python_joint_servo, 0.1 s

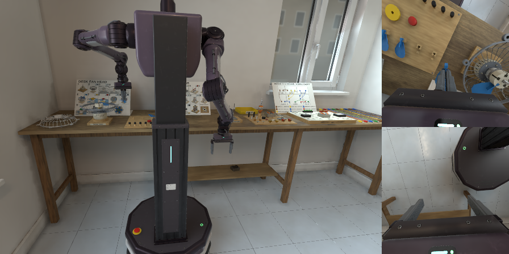R joints -45 -8 28 99 -25 -53 -5, 119 -336 642, 0 0 -100, 0 100 0, 110. L joints 87 53 -104 90 -74 0 147, 490 300 910, -2 -1 -100, -35 94 0, 2. Torso joints 790. Base. Camera -987 46 1184, 94 -15 -31, -15 -99 3
right.servo_j([-0.779, -0.133, 0.491, 1.733, -0.432, -0.932, -0.091])
right.gripper.move(0.110)
left.servo_j([1.525, 0.926, -1.823, 1.569, -1.292, -0.003, 2.572])
left.gripper.move(0.002)
torso.move(0.790)
base.move(0.000, 0.000, 0.000)

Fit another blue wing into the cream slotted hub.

right.servo_j([-0.781, -0.134, 0.492, 1.737, -0.433, -0.935, -0.090])
left.servo_j([1.568, 1.049, -1.831, 1.568, -1.318, 0.013, 2.614])
left.gripper.move(0.000)
torso.move(0.789)
